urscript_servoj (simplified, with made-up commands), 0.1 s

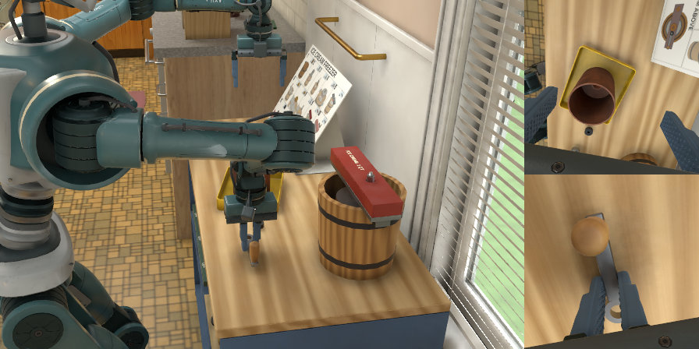R joints 86 22 -120 99 -100 59 8, 400 -76 31, 0 1 -100, -96 29 1, 15. L joints 107 32 -108 64 -73 89 -83, 584 244 290, 0 0 -100, 92 -39 0, 110. Torso joints 412. Base. Camera -91 -1069 786, 41 79 -46, 89 -46 1
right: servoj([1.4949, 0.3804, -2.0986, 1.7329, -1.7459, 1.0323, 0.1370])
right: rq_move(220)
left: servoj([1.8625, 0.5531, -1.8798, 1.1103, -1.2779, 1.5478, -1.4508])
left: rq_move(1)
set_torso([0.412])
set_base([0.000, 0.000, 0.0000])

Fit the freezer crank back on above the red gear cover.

right: servoj([1.5804, 0.4296, -2.0685, 1.7588, -1.6529, 1.0825, 0.0636])
right: rq_move(255)
left: servoj([1.8583, 0.5538, -1.8810, 1.1124, -1.2796, 1.5426, -1.4498])
set_torso([0.414])
set_base([0.000, 0.000, -0.0004])
